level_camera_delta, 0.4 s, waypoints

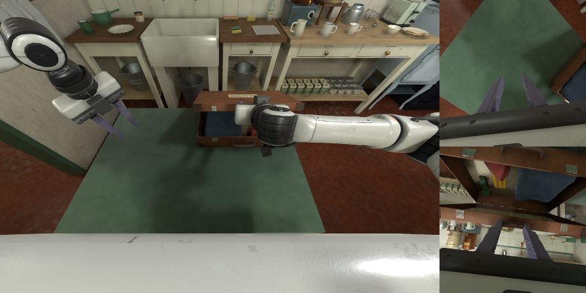R 104 339 412, -1 51 86, -100 -1 0, 50. L -303 358 321, 0 98 18, 65 -14 75, 45. Base. Head 0 55. Camera 559, 0 82 57, 100 0 0

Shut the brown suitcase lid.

R501508494499500499497 L500500499
